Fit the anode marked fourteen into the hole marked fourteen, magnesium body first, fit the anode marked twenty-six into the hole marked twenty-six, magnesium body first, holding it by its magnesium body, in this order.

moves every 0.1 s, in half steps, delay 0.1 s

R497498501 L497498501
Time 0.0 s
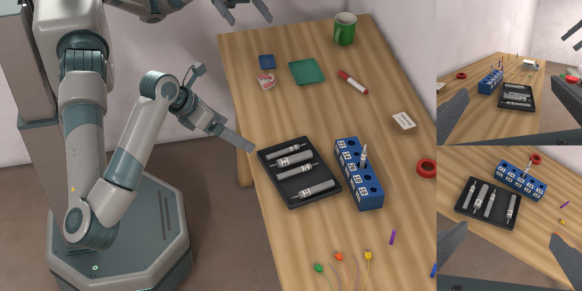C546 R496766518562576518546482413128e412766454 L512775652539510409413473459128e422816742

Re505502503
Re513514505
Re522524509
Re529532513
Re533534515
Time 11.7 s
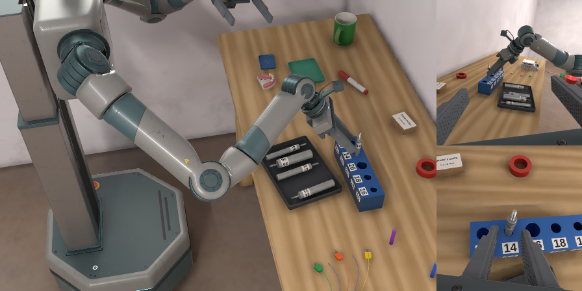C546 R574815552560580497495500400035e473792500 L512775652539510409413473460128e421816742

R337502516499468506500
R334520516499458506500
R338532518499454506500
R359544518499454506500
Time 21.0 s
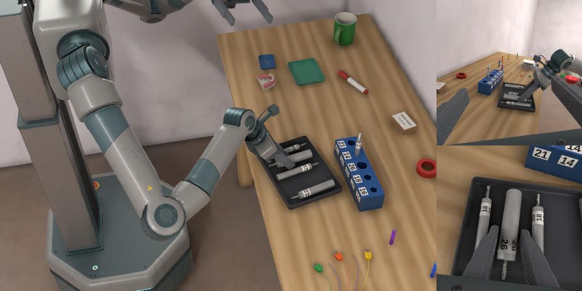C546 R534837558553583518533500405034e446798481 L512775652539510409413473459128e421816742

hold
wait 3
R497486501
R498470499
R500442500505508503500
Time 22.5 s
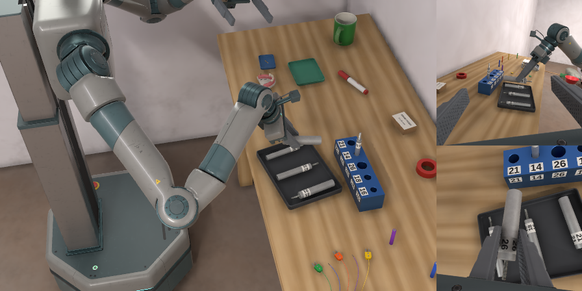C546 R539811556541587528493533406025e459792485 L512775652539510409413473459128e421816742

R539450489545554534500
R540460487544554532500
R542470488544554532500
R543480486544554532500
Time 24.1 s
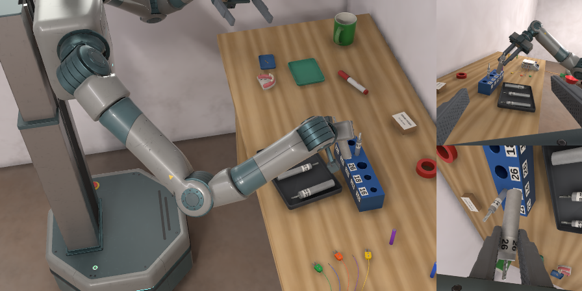C546 R570800547539565565408531524025e469797499 L512775652539510409413473459128e421816742

R565496475544552532500
R562506476536544527500e523502534
R557514477528534521500
R541522485516522513500
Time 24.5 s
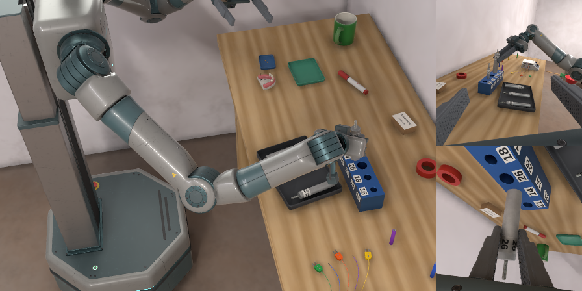C546 R580800543546558568415507552025e472797504 L512775652539510409413473459128e421816742

R525522490
R511516497
hold
hold
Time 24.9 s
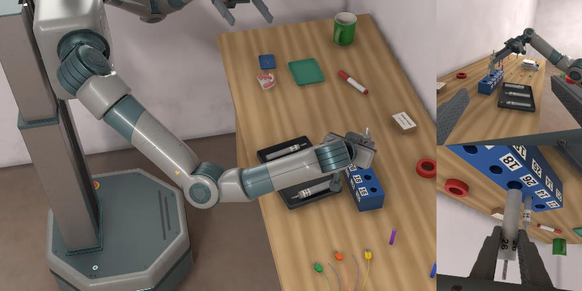C546 R584804541548556567419501558025e473798506 L512775652539510409413473459128e421816742

hold
hold
R498504499502500501500
R498510499
R498520499
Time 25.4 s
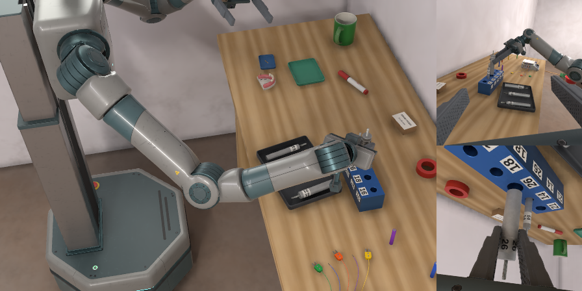C546 R584805541548556567419500558025e473798506 L512775652539510409413473459128e421816742

R498530499
R497542501
R497550501
R497554501
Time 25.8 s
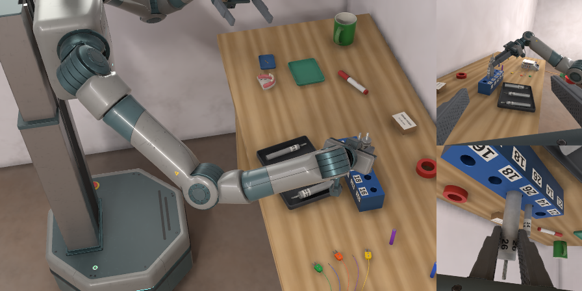C546 R585810541548556568419500558025e472800506 L512775652539510409413473459128e421816742

R497550501
R497542501
R497530501
R497518501
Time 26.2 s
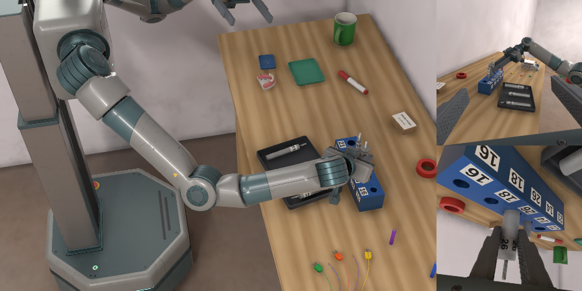C546 R585818541548556568419500558025e470802507 L512775652539510409413473459128e421816742

hold
hold
hold
R497502501500500500527
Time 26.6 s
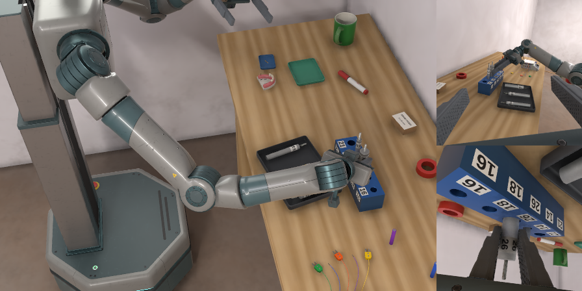C546 R585819541548556568419500558025e470802507 L512775652539510409413473459128e421816742

hold
hold
hold
R496494500
R493488492
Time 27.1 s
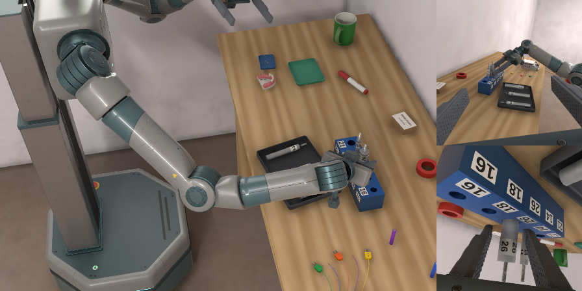C546 R584820541548556568419500558052e470803507 L512775652539510409413473459128e421816742

R485480481
R471460460
R455440443e482488460
R445414427e477478448
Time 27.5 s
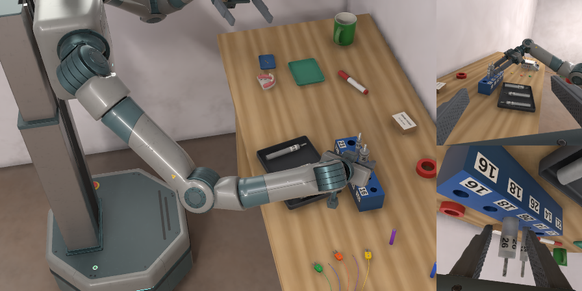C546 R582817538548556568419500558052e468802503 L513775652539510409413473459128e421816742

R442400425e481470445
R451404437
R463422454
R479450476
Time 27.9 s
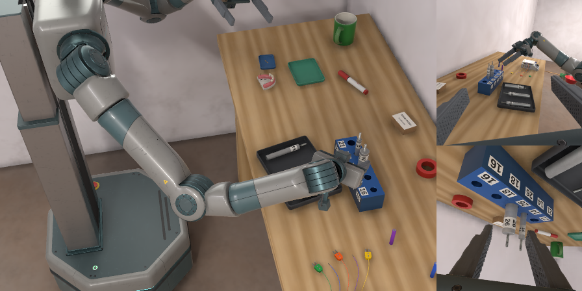C546 R574803527548556567419500558052e464798495 L512775652539510409413473459128e421816742

hold
R495488497
hold
hold
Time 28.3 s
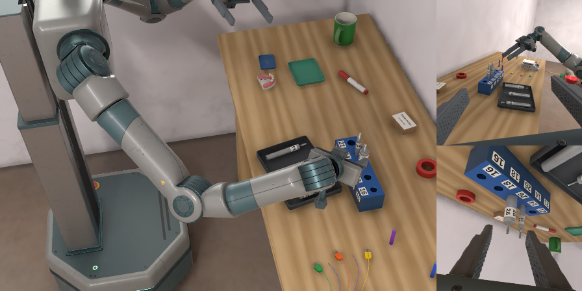C546 R573799524548556568419500558052e464796494 L512775652539510409413473459128e421816742

hold
hold
hold
hold
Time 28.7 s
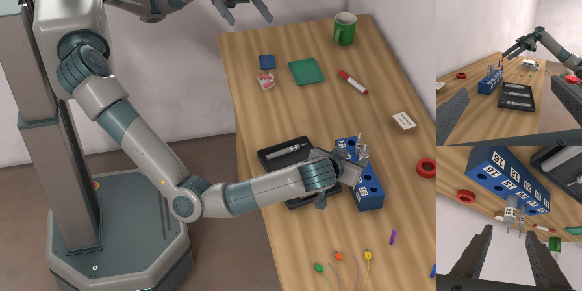C546 R573799524548556568419500558052e464796494 L512775652539510409413473459128e421816742

hold
hold
hold
hold
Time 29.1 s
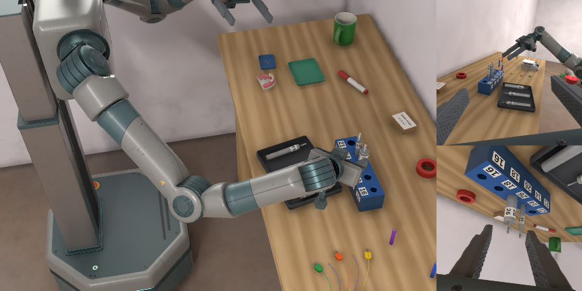C546 R573799524548556568419500558052e464796494 L512775652539510409413473459128e421816742

done
